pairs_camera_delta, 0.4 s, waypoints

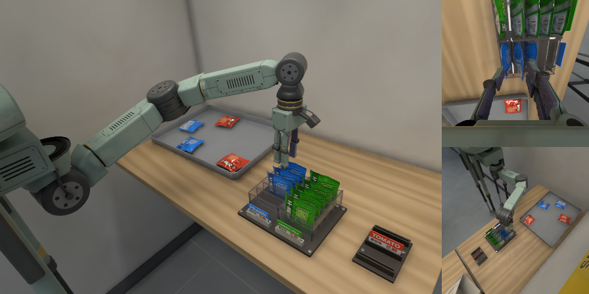R 190 23 815, 7 87 49, -74 37 -56, 43. Base. Camera 1438, -12 -84 -53

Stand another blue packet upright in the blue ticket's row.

position x=-61 y=-37 z=+74 rotation rx=+1.6 ry=+11.8 rz=+6.6 grip=+53 | base forward=+0 left=+0 turn_left=+0.0
